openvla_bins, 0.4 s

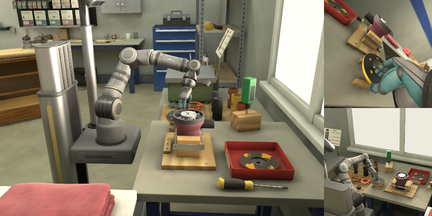R 102 18 1289, -3 97 26, -50 21 -84, 28, tips 13 19 104, 18 59 105, 3 61 105. Base. Camera 521, -2 -94 -34

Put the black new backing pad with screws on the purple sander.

128 117 124 128 128 128 41 128 128 128 128 128 128 128 128 128 128 128 128
